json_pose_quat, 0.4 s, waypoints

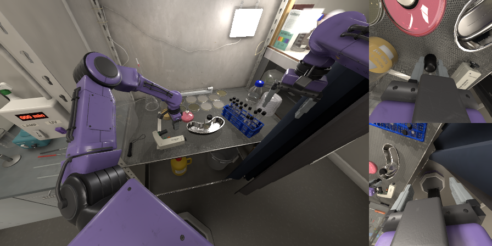R 585 -57 330, 0 0 -100, 0 -100 0, 94. L 510 377 30, 0 0 -100, -50 -86 0, 33. Camera 116 44 616, 56 37 -74, 56 -83 0
{"right": {"position": [0.585, -0.057, 0.330], "rotation": [0.000, 1.000, 0.000, 0.000], "gripper": 0.094}, "left": {"position": [0.510, 0.377, 0.030], "rotation": [0.002, 0.965, -0.261, 0.000], "gripper": 0.033}}

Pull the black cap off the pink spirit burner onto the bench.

{"right": {"position": [0.584, -0.057, 0.329]}, "left": {"position": [0.510, 0.377, 0.026], "rotation": [0.001, 0.965, -0.261, 0.002], "gripper": 0.023}}
